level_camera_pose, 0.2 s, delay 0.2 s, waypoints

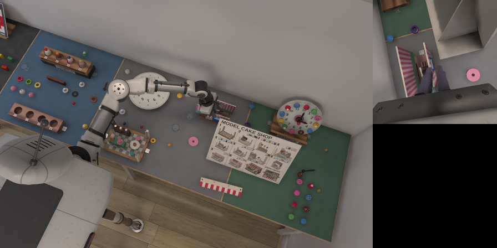R 194 1498 622, 38 91 -15, -36 0 -93, 12. Base. Camera 1643, 3 94 35, 100 -3 0
R548874406538591485464500407012 B500500500

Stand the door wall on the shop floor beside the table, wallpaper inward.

R550875407538591487466501406012
